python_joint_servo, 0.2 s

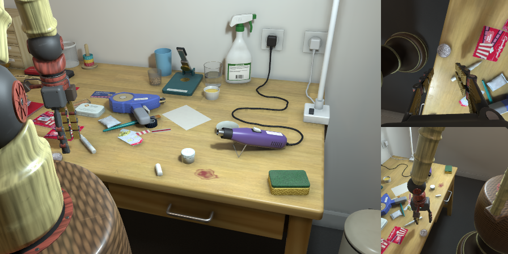R joints -71 34 18 109 -3 19 101, 196 480 68, 1 -1 -100, 45 89 0, 62. Torso joints 255. Camera 76 -503 655, 39 76 -51, 88 -47 -3
arm.servo_j([-1.246, 0.600, 0.308, 1.898, -0.047, 0.337, 1.757])
arm.gripper.move(0.062)
torso.move(0.255)

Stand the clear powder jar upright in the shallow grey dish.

arm.servo_j([-1.298, 0.612, 0.304, 1.875, 0.005, 0.350, 1.621])
